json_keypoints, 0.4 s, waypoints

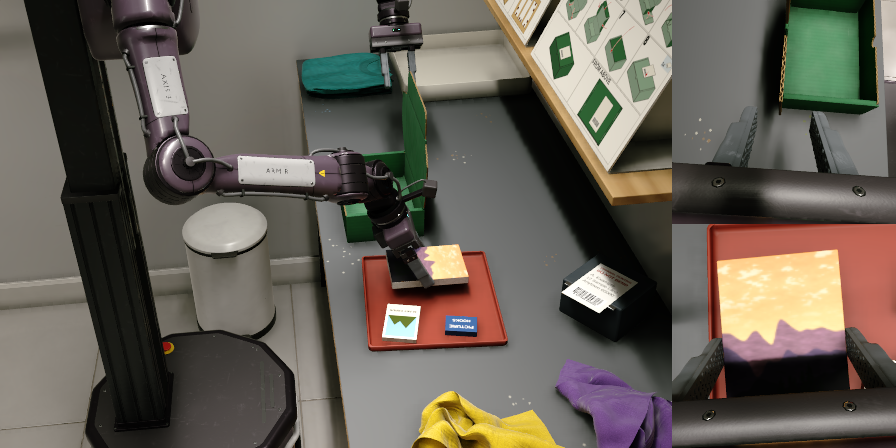R 515 -294 850, 46 -1 -89, -2 -100 0, 100. L 540 152 1001, 1 -63 -78, -100 -1 0, 44. Base. Camera 276 -1600 1870, 5 82 -57, 100 -9 -4
{"right": {"points": [459.9, -292.7, 956.3, 515.9, -234.1, 849.5, 514.1, -353.7, 849.9]}, "left": {"points": [538.9, 228.0, 1093.9, 507.8, 152.0, 1000.6, 572.1, 152.9, 1000.6]}, "base": [0.0, 0.0, 0.000]}

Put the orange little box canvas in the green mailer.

{"right": {"points": [400.1, -215.9, 1008.3, 454.7, -158.0, 901.4, 455.4, -273.7, 901.7]}, "left": {"points": [538.4, 227.9, 1094.5, 507.4, 152.0, 1001.2, 571.7, 152.9, 1001.2]}}
